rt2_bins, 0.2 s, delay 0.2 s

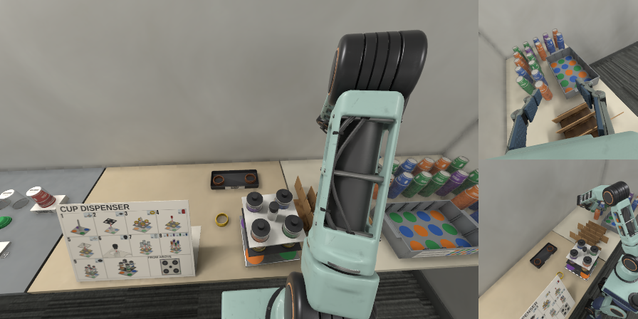R 442 -406 298, -19 -78 -60, -97 25 0, 82. Base. Camera 3 130 773, 72 -4 -69, -6 -100 0

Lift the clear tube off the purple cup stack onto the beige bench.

0 129 127 127 117 133 101 104 128 128 128
